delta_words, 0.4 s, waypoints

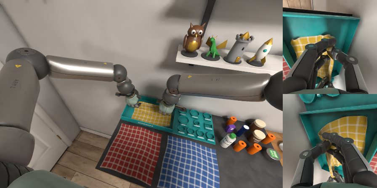R 142 579 469, 5 91 41, -31 40 -86, 0, tips 0 -9 145, 23 -8 143, 0 7 149, -23 -3 144. L -32 578 523, 19 91 37, 25 -41 88, 0, tips 0 5 145, 23 6 143, 0 -10 150, -23 3 145. Base. Camera 651, 0 69 72, 100 0 0

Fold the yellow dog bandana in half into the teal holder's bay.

R right 7 up 16 away 14 tipaway 8 cw 1 tipright 1t500515492i500500500m500485494r500496498 L right 3 up 15 away 16 tipaway 7 ccw 1 tipright 4t500484491i500500500m500517493r500503498 B500500500
